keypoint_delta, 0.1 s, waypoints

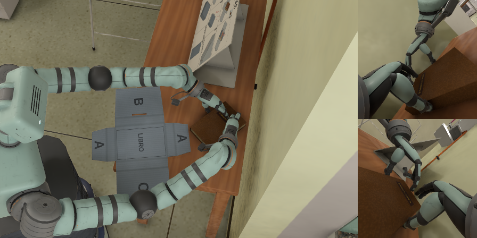R 195 1363 685, 18 89 42, 33 -46 83, 62, tips 9 -1 104, 17 74 106, 4 74 105. L 150 1363 734, 40 89 -21, -78 45 44, 47, tips 9 4 103, 12 -74 105, 5 -36 63. Base. Camera 2205, 0 89 47, 100 -1 0

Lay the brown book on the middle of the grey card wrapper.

R480481508505491519495505489t519519499i500501500m500500500 L489481502515492489489504503t516471500i500500500m500500500 B500500500
